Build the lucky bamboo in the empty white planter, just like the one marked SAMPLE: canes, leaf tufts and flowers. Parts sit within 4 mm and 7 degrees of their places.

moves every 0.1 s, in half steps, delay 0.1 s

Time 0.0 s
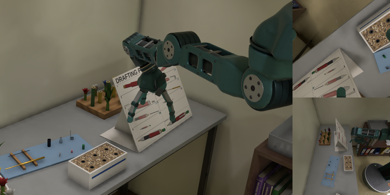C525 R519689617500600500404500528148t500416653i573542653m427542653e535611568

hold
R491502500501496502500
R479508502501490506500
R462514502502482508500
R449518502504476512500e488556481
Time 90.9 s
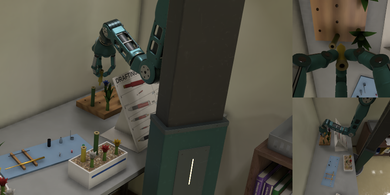C525 R470698714494600508538510408012t500486652i513507652m488507652e523662647

R468492392495484498500
R475496393495482498500
R482500392494482497500
R492504391495482494500
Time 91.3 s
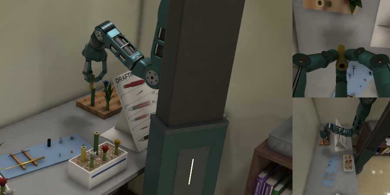C525 R463696694495600506548508412012t500486652i513507652m488507652e527663640

R500506389495482494500
R510506391495482496500
R519508390495482496500
R527510393495482496500
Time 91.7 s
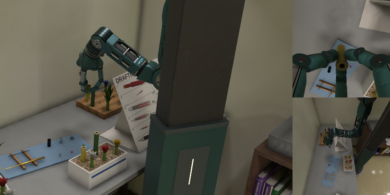C525 R462697668498600502560503420012t500486652i513507652m488507652e534663637

R533512395495482496500
R542512399498482496500
R547512401499484498500
R551510403499484498500
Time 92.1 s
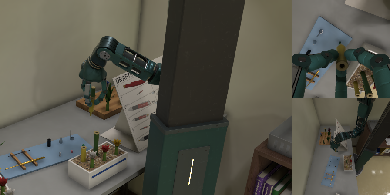C525 R469699646501600501570500429012t500486652i513507652m488507652e544662639

R554512406497484499500
R555512415497486499500
R551512426497490499500
R537512446498492501500
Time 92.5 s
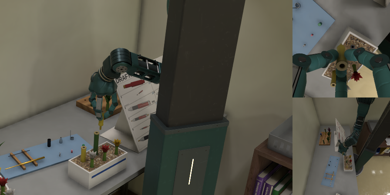C525 R480701626501600501578500437012t500486652i513507652m488507652e548661648

R523512467
R512508485t500507497i489493494m510496495
Ri489493494m510496495
Ri489493494m510496495
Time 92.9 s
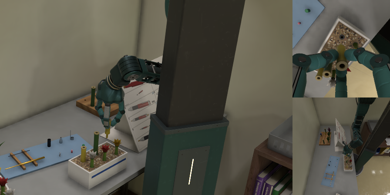C525 R485703618500600501580501440012t500486652i513507652m488507652e546660652

Ri489493494m510496495
Ri489493494m510496495
R500510500i489493494m510496495e500508500
R500522500i489493494m510496495e500522500
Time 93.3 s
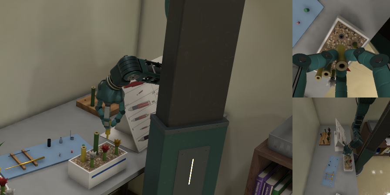C525 R486704618500600500580500440012t500486652i513507652m488507652e546660652

R500528500i489493494m510496495e500530500
R500520500i489493494m510496495e500524500
Ri489493494m510496495
R500502500i489493494m510496495
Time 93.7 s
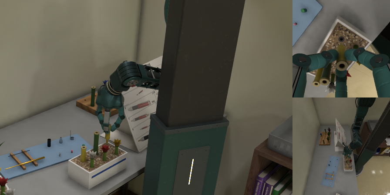C525 R486708618500600500580500440012t500486652i513507652m488507652e546665652

Ri489493494m510496495
Ri489493494m510496495
Ri489493494m510496495
R500504500i489493494m510496495
R502512504i489493494m510496495
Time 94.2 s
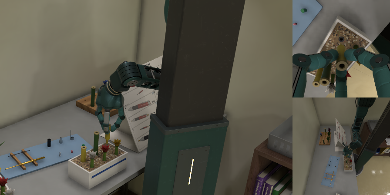C525 R486709618500600500580500440012t500486652i513507652m488507652e546665652

R503520505i489493494m510496495
R502524504i489493494m510496495
R501522502i489493494m510496495
R500518500i489493494m510496495
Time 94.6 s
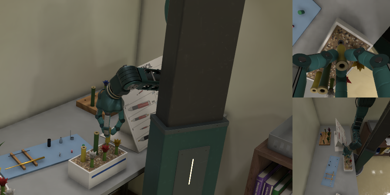C525 R486713619500600500580500440012t500486652i513507652m488507652e547665653

R500514500i489493494m510496495
R500512500i489493494m510496495
R500508500i489493494m510496495
Ri489493494m510496495
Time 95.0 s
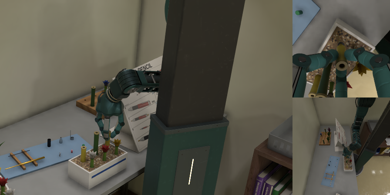C525 R486716619500600500580500440012t500486652i513507652m488507652e548665654

R500500500i489493494m510496495
Ri489492494m510496495
Ri489492494m510496495
R500502500i489492494m510496495
R500508500i489492493m510496495
R500512500i489492493m510496495
R500514500i489492493m510496495
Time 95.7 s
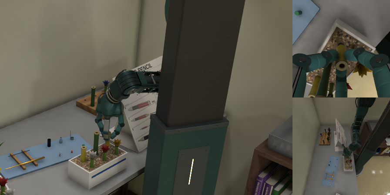C525 R486717619500600500580500440012t500486652i513507652m488507652e548665654

R500514500i489493494m510496495
R500512500i489493494m510496495
R500508500t500504498i493495496m506498497
Rt500501500i499499500m501500500
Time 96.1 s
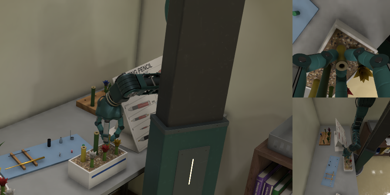C525 R486719619500600500580500440012t500486652i513507652m488507652e548664654

Rt500499500i501500500m499500500
Rt500498500i501501500m499501500
Rt500498500i502501500m498501500
Rt500498500
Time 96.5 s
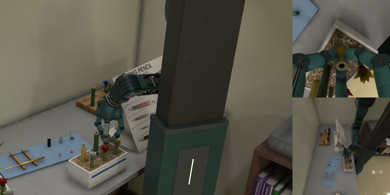C525 R486720619500600500580500440016t500484652i514508652m486508652e548664654

hold
Rt500499500i501501500m499501500
Rt500499500
Rt500499500
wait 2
R500492500t500495500i504502500m496502500
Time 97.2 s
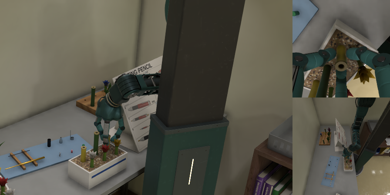C525 R486720619500600500580500440020t500481652i516509652m484509652e548664654

R500486500t500494500i505503500m495503500
R500476500
R498470501t500498500
R488466507501502497500
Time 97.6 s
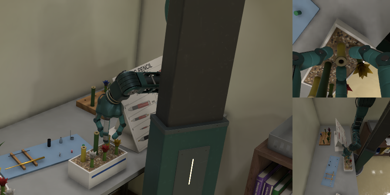C525 R486716619500600500580500440031t500476652i520512652m480512652e548664654

R474466516502508495500
R456462532502516495500
R443460550502524495500
R436460568500530496500
